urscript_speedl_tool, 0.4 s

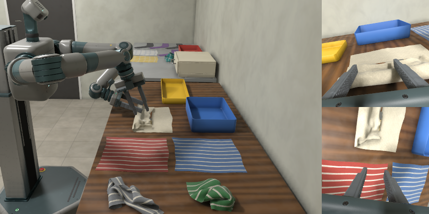R -78 535 1288, 35 94 0, 94 -35 0, 46. L -97 628 1563, 94 34 0, 0 0 -100, 100. Base. Camera 676, 1 37 93, 100 -2 0

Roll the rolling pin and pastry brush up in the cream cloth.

speedl(in_tool([0.000, -0.001, -0.001, 0.00, 0.00, 0.00]), a=5) # right
rq_move(163) # right
speedl(in_tool([0.000, 0.062, 0.073, 0.00, -0.02, -0.02]), a=5) # left
rq_move(55) # left
set_base([0.000, 0.000, 0.000])
